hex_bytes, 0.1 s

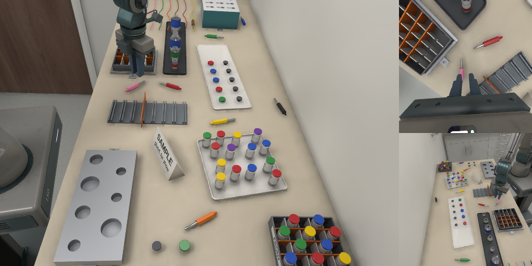R -154 518 750, 0 100 1, 79 1 -61, 16. Camera 587, 5 72 69, 100 -7 0

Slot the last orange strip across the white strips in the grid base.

74F898802807802651DB0
